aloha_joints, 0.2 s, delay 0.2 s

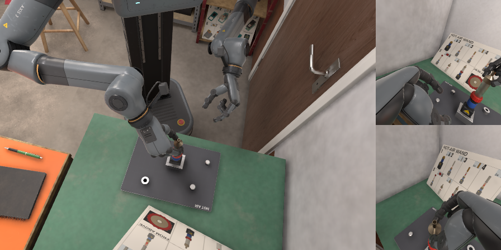R joints 23 57 -44 129 34 -58 87, 520 -76 205, -3 55 -83, 99 -11 -11, 10, tips 15 27 123, 25 63 124, 6 44 65, -13 41 58. L joints -18 43 -36 135 -5 -35 96, 433 81 167, 24 -75 -61, -95 -30 0, 28, tips 17 -16 123, 26 -76 125, 6 -44 74, -13 -40 66. Torso joints 696. Camera 744 -187 864, -37 22 -90, 33 94 10
[-0.321, 0.753, -0.624, 2.349, -0.096, -0.615, 1.674, 0.29, 0.017, -0.016, 0.123, 0.026, -0.076, 0.125, 0.006, -0.044, 0.074, -0.013, -0.040, 0.066, 0.402, 0.996, -0.761, 2.248, 0.592, -1.014, 1.517, 0.11, 0.015, 0.027, 0.123, 0.025, 0.063, 0.124, 0.006, 0.044, 0.065, -0.013, 0.041, 0.058, 0.696]

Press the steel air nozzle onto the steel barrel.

[-0.322, 0.753, -0.624, 2.349, -0.097, -0.614, 1.674, 0.29, 0.017, -0.016, 0.123, 0.026, -0.077, 0.125, 0.006, -0.044, 0.074, -0.013, -0.040, 0.066, 0.396, 0.995, -0.763, 2.245, 0.586, -1.007, 1.516, 0.12, 0.015, 0.026, 0.123, 0.025, 0.064, 0.125, 0.006, 0.044, 0.066, -0.013, 0.041, 0.059, 0.696]
